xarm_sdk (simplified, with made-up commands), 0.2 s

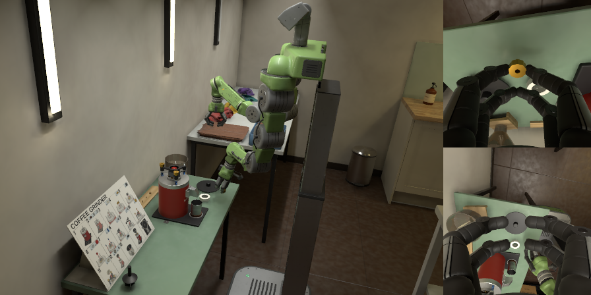R 472 -406 1050, 0 0 -100, -98 -21 0, 20, tips 19 -18 131, 18 18 130, -18 18 130, -18 -18 130. L 353 -151 788, 27 -5 -96, 15 99 -1, 18, tips 18 17 146, 18 -17 146, -18 -6 143, -18 5 143. Base. Camera -53 1595 1811, 21 -89 -40, -96 -26 7
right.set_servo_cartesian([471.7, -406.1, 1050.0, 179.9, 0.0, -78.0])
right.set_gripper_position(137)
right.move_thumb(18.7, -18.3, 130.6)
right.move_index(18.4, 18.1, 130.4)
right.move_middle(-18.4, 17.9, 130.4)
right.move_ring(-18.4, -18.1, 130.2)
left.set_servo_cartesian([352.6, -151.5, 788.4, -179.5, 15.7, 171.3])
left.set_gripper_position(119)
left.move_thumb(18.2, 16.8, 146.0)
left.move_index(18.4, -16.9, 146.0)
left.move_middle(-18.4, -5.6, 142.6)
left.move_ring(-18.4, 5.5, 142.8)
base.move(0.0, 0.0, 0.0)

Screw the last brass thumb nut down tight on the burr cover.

right.set_servo_cartesian([471.7, -406.0, 1050.0, 179.9, -0.1, -78.0])
right.set_gripper_position(136)
right.move_thumb(18.7, -18.4, 130.6)
right.move_index(18.4, 18.2, 130.3)
right.move_middle(-18.4, 18.2, 130.0)
right.move_ring(-18.4, -18.2, 130.1)
left.set_servo_cartesian([376.9, -123.3, 834.6, -179.9, 15.6, 193.4])
left.set_gripper_position(22)
left.move_thumb(18.2, 1.6, 140.0)
left.move_index(18.4, 5.4, 136.7)
left.move_middle(-18.4, 7.0, 136.7)
left.move_ring(-18.4, -6.9, 136.8)
